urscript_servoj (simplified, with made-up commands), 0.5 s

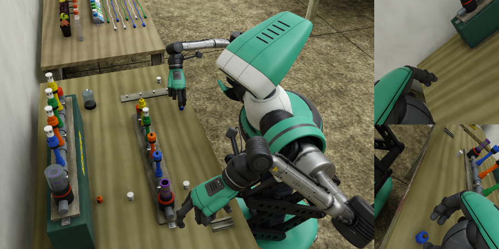R joints 123 117 -96 133 125 -83 -63, 317 -321 51, 0 3 -100, 17 98 3, 36, tips 15 21 124, 24 73 126, 6 72 125, -10 40 66, -22 39 59. L joints 52 98 8 111 99 -92 22, 443 399 273, 0 0 -100, -100 0 0, 96, tips 15 12 123, 24 -105 124, 6 -106 125, -10 -40 66, -21 -39 59. Torso joints 114. Base. Camera 612 865 1001, -19 -72 -67, -96 27 -1
right: servoj([2.1543, 2.0439, -1.6712, 2.3195, 2.1843, -1.4452, -1.0976])
right: rq_move(158)
right: set_thumb([0.015, 0.021, 0.124])
right: set_index([0.024, 0.073, 0.126])
right: set_middle([0.006, 0.072, 0.125])
right: set_ring([-0.010, 0.040, 0.066])
right: set_little([-0.022, 0.039, 0.059])
left: servoj([0.9068, 1.7050, 0.1442, 1.9394, 1.7290, -1.6075, 0.3841])
left: rq_move(0)
left: set_thumb([0.015, 0.012, 0.123])
left: set_index([0.024, -0.105, 0.124])
left: set_middle([0.006, -0.106, 0.125])
left: set_ring([-0.010, -0.040, 0.066])
left: set_little([-0.021, -0.039, 0.059])
set_torso([0.114])
set_base([0.000, 0.000, 0.0000])

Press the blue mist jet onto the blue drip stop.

right: servoj([2.1043, 2.0582, -1.7407, 2.3225, 2.1328, -1.3725, -1.1637])
right: rq_move(208)
right: set_thumb([0.015, 0.029, 0.125])
right: set_index([0.024, 0.062, 0.126])
right: set_middle([0.006, 0.062, 0.125])
right: set_little([-0.021, 0.039, 0.059])
left: set_index([0.023, -0.106, 0.124])
set_base([0.000, 0.000, -0.0002])
